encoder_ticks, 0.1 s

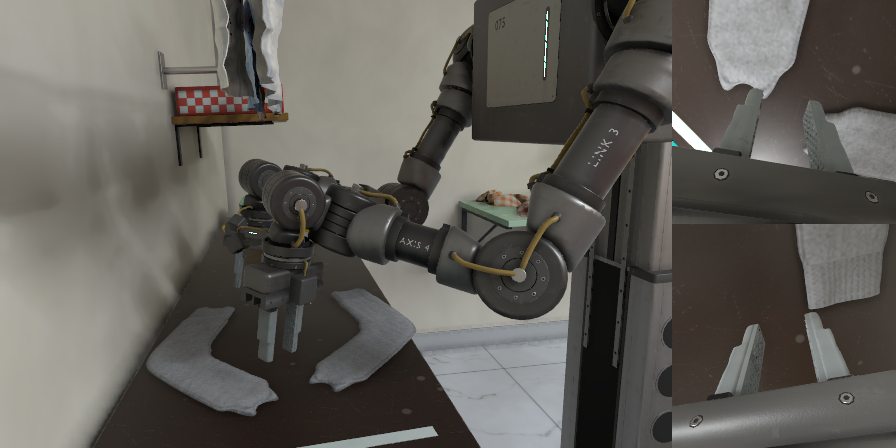R joints 28 -5 -9 84 -12 -101 -58, 601 -160 865, 18 -1 -98, 96 -19 18, 36. L joints 28 2 -34 89 43 -108 -57, 556 137 865, 15 -1 -99, -73 -67 -11, 36. Torso joints 820. Base. Camera 562 751 1162, -15 -97 -20, -99 16 -4
2362,1994,1950,2998,1915,895,1389,36,2363,2071,1657,3062,2538,815,1403,36,820,0,0,2048

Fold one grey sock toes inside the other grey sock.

2438,1983,1965,2854,1920,912,1380,36,2400,2026,1696,2956,2519,823,1379,36,820,0,0,2048
